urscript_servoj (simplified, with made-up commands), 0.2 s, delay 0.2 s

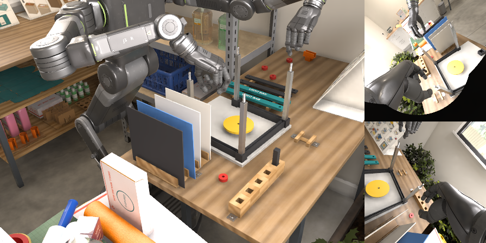R joints 93 50 -83 107 76 -62 30, 511 -148 1087, 5 4 -100, 85 52 6, 25, tips 15 26 124, 24 66 125, 6 67 125, -10 40 66, -22 39 60. L joints 83 13 -22 37 66 -110 -73, 598 176 1113, -1 -1 -100, 3 100 -1, 18, tips 15 -24 124, 15 -70 126, 6 -44 75, -10 -41 66, -21 -40 59. Torso joints 340. Base. Camera 1095 -928 1629, -56 61 -56, 76 65 -5
right: servoj([1.6291, 0.8765, -1.4513, 1.8665, 1.3212, -1.0768, 0.5153])
right: rq_move(187)
right: set_thumb([0.015, 0.026, 0.124])
right: set_index([0.024, 0.066, 0.125])
right: set_middle([0.006, 0.067, 0.125])
right: set_ring([-0.010, 0.040, 0.066])
right: set_little([-0.022, 0.039, 0.060])
left: servoj([1.4408, 0.2190, -0.3812, 0.6436, 1.1595, -1.9136, -1.2683])
left: rq_move(207)
left: set_thumb([0.015, -0.024, 0.124])
left: set_index([0.015, -0.070, 0.126])
left: set_middle([0.006, -0.044, 0.075])
left: set_ring([-0.010, -0.041, 0.066])
left: set_little([-0.021, -0.040, 0.059])
set_torso([0.340])
set_base([0.000, 0.000, 0.0000])

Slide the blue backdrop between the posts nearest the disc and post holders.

right: servoj([1.5645, 1.0199, -1.3893, 1.8828, 1.6100, -1.0110, 0.0157])
right: rq_move(208)
right: set_thumb([0.016, 0.033, 0.123])
right: set_index([0.024, 0.063, 0.124])
right: set_middle([0.006, 0.064, 0.124])
right: set_little([-0.021, 0.039, 0.060])
left: servoj([1.4420, 0.2185, -0.3815, 0.6422, 1.1591, -1.9134, -1.2689])
left: set_middle([0.006, -0.043, 0.074])
set_base([0.000, 0.000, 0.0001])
